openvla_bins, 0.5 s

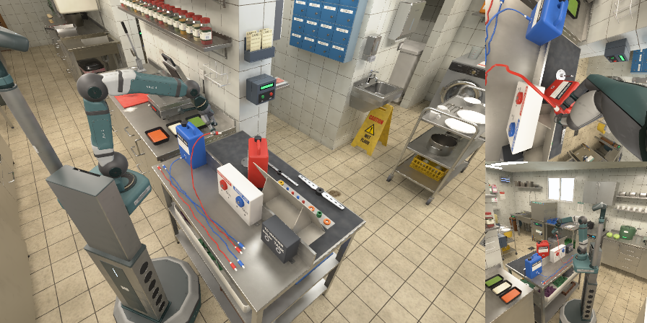R -134 -143 1246, 39 90 21, 13 -28 95, 6, tips 15 29 125, 16 54 126, 7 45 62. Base. Camera 1138, 1 -77 -64

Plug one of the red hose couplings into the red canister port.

128 128 128 128 128 128 0 128 128 128 128 128 128 128 128 128 128 128 128
